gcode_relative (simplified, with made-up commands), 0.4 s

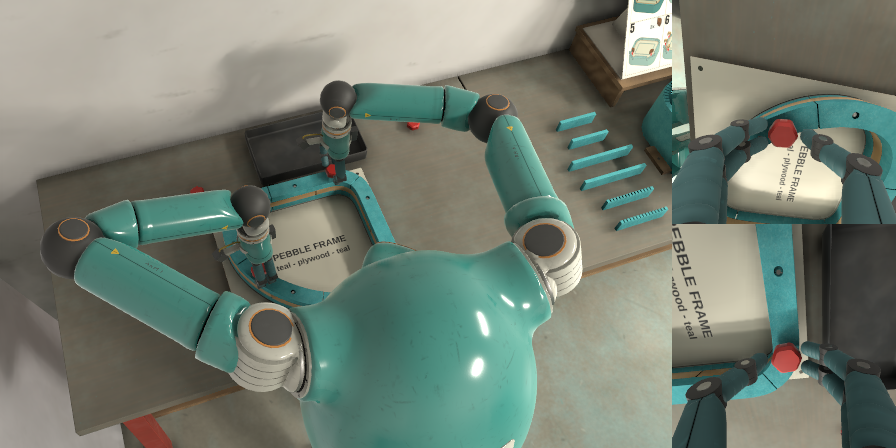R 495 -44 100, 0 0 -100, 100 -6 0, 36, tips 0 -27 145, 12 26 146, -12 26 146. L 312 185 103, 0 0 -100, 99 13 0, 35, tips 0 27 145, 12 -26 147, -12 -25 146. Base. Camera -313 289 1325, 47 -20 -86, -33 -94 4

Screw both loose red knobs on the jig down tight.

T1 G91 G1 X1.2 Y-1.1 Z-0.2 A-0.2 B-0.3 C48.8 S36.5
T2 G91 G1 X-0.5 Y1.4 Z-0.4 A-0.1 B0.5 C47.2 S35.7
